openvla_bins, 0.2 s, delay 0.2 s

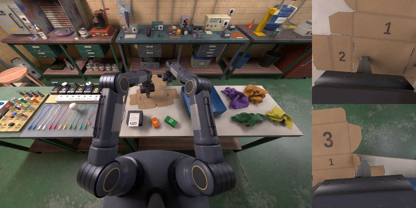R 101 -186 914, -4 34 94, 98 -16 9, 0. L -67 -65 883, 0 57 82, 98 -16 11, 0. Base. Head 0 54. Camera 691, 0 -59 -81

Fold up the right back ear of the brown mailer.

116 132 130 128 128 128 3 128 128 128 128 128 128 1 128 128 128 128 128
